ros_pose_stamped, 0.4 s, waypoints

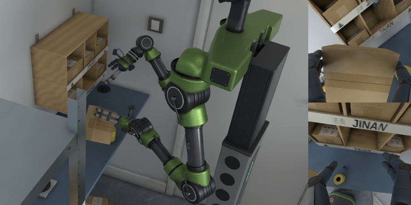R 605 -81 308, 67 16 -73, 37 -92 13, 107, tips 0 -63 145, 12 61 147, -12 61 147. L 492 99 215, 100 0 -10, -7 -76 -65, 126, tips 0 89 136, 12 -87 139, -12 -87 138. Base. Camera -300 1294 1320, 35 -74 -57, -86 -49 11
right_pose: {position: {x: 0.6049, y: -0.0809, z: 0.3081}, orientation: {x: -0.908, y: -0.200, z: -0.369, w: 0.007}}
right_gripper: {position: 0.1066}
right_thumb: {thumb_x: 0.0000, thumb_y: -0.0626, thumb_z: 0.1453}
right_index: {index_x: 0.0115, index_y: 0.0610, index_z: 0.1467}
right_middle: {middle_x: -0.0115, middle_y: 0.0613, middle_z: 0.1467}
left_pose: {position: {x: 0.4923, y: 0.0987, z: 0.2152}, orientation: {x: -0.695, y: 0.257, z: -0.631, w: 0.231}}
left_gripper: {position: 0.1261}
left_thumb: {thumb_x: 0.0000, thumb_y: 0.0891, thumb_z: 0.1359}
left_index: {index_x: 0.0115, index_y: -0.0868, index_z: 0.1385}
left_middle: {middle_x: -0.0115, middle_y: -0.0871, middle_z: 0.1378}
base: {forward: 0.0000, left: 0.0000, turn_left: 0.000}

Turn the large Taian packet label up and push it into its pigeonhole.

right_pose: {position: {x: 0.5820, y: -0.0817, z: 0.3106}, orientation: {x: -0.953, y: -0.119, z: -0.254, w: 0.116}}
right_gripper: {position: 0.1073}
right_thumb: {thumb_x: 0.0000, thumb_y: -0.0628, thumb_z: 0.1453}
right_index: {index_x: 0.0115, index_y: 0.0618, index_z: 0.1465}
right_middle: {middle_x: -0.0115, middle_y: 0.0622, middle_z: 0.1465}
left_pose: {position: {x: 0.4932, y: 0.0630, z: 0.2174}, orientation: {x: -0.600, y: 0.419, z: -0.648, w: 0.212}}
left_thumb: {thumb_x: 0.0000, thumb_y: 0.0571, thumb_z: 0.1478}
left_index: {index_x: 0.0115, index_y: -0.0589, index_z: 0.1484}
left_middle: {middle_x: -0.0115, middle_y: -0.0613, middle_z: 0.1473}
base: {forward: 0.0001, left: 0.0000, turn_left: 0.000}
